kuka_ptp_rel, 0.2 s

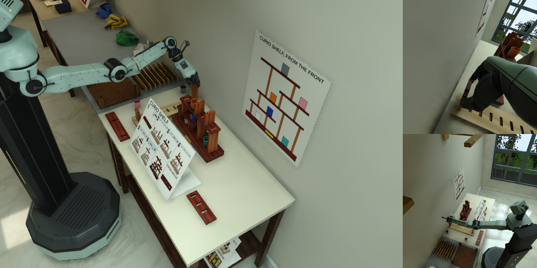R joints -64 67 33 -40 -89 103, 554 666 946, 20 28 -94, 81 -58 0, 31, tips 19 21 148, 19 90 150, 8 53 79, -13 50 72. Torso joints 535. Base. Camera 1157 -763 2111, -25 65 -72, 92 39 4

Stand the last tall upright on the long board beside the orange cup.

PTP_REL {A1 0.00, A2 0.08, A3 0.13, A4 0.00, A5 -0.16, A6 -0.13}
GRIP(16.6)
SET_middle({middle_x 0.0, middle_y 0.0, middle_z -2.4})
SET_ring({ring_x 0.0, ring_y 0.3, ring_z -2.0})
